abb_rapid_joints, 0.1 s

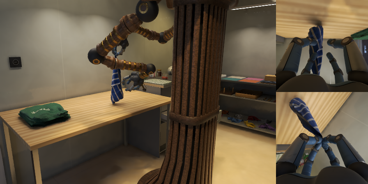R joints 31 75 -84 124 43 -100 93, 683 -27 1265, 59 0 -81, 79 -17 58, 1, tips 0 -13 173, 11 1 172, 0 8 171, -8 -2 171. L joints 22 59 -129 123 -6 -109 72, 513 -4 1003, 82 7 -57, -46 67 -58, 56, tips 0 38 179, 38 0 179, 0 -38 179, -38 0 179. Torso joints 543. Base. Camera -670 1101 1319, 68 -70 -22, -72 -69 0
T_ROB_R: MoveAbsJ [31.4,75.2,-84.4,123.5,43.3,-100.3,92.6], vmax, fine, tool0;
T_ROB_R: g_MoveTo 1.4;
T_ROB_R: Set_thumb [0.0,-13.0,173.4];
T_ROB_R: Set_index [11.0,1.5,171.9];
T_ROB_R: Set_middle [-0.3,8.0,170.6];
T_ROB_R: Set_ring [-8.4,-2.4,170.7];
T_ROB_L: MoveAbsJ [21.7,58.7,-129.3,122.8,-6.1,-109.2,72.4], vmax, fine, tool0;
T_ROB_L: g_MoveTo 56.0;
T_ROB_L: Set_thumb [0.0,37.9,178.9];
T_ROB_L: Set_index [37.8,0.3,178.9];
T_ROB_L: Set_middle [0.1,-37.8,178.8];
T_ROB_L: Set_ring [-37.8,0.3,179.0];
Set_torso [543.5];
Set_base [0.0,0.0,0.0];

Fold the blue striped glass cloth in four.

T_ROB_R: MoveAbsJ [30.5,74.4,-84.9,122.9,43.3,-100.7,92.9], vmax, fine, tool0;
T_ROB_R: g_MoveTo 0.0;
T_ROB_R: Set_thumb [0.0,6.0,159.6];
T_ROB_R: Set_index [-17.4,0.0,149.6];
T_ROB_R: Set_middle [0.3,-18.0,150.2];
T_ROB_R: Set_ring [17.4,0.4,150.2];
T_ROB_L: MoveAbsJ [20.6,56.7,-128.2,120.4,-5.9,-110.4,73.1], vmax, fine, tool0;
T_ROB_L: Set_thumb [0.0,38.3,178.9];
T_ROB_L: Set_index [38.6,0.3,179.0];
T_ROB_L: Set_middle [0.1,-38.5,178.9];
T_ROB_L: Set_ring [-38.5,0.3,179.1];
Set_base [0.1,0.1,0.0];
